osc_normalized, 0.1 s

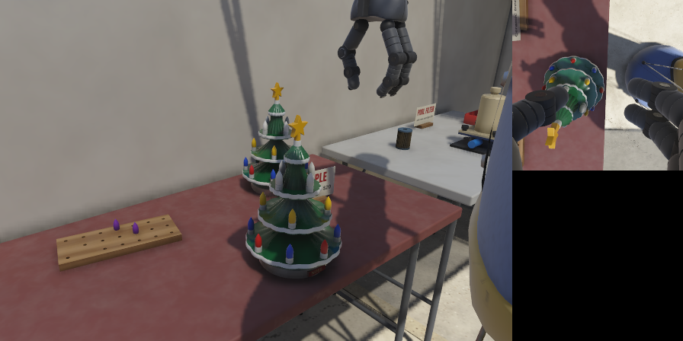R 434 -427 1145, 0 0 -100, -95 32 0, 60, tips 0 -42 176, 15 41 178, -15 41 178. Base. Camera 157 336 1268, 55 -75 -37, -81 -59 0

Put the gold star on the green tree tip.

done
